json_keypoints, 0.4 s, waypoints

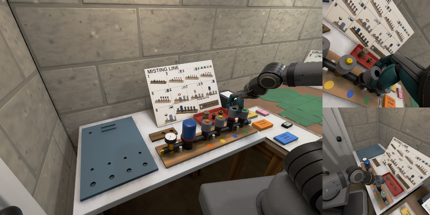R 427 -41 944, 0 0 -100, 100 9 0, 30, tips 12 18 104, 21 61 105, 5 61 105. Camera -81 320 1283, 86 -8 -50, -11 -99 -3
{"arm": {"points": [427.2, -41.4, 1064.5, 402.0, -43.8, 944.5, 452.1, -39.2, 944.5], "thumb": [11.9, 18.4, 104.1], "index": [21.1, 61.3, 105.3], "middle": [5.2, 61.4, 105.0]}}

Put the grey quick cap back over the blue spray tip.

{"arm": {"points": [427.8, -40.6, 1034.5, 409.1, -42.7, 914.6, 444.7, -39.0, 914.3], "thumb": [14.9, 47.4, 93.6], "index": [18.6, 45.9, 101.5], "middle": [4.9, 46.8, 100.2]}}
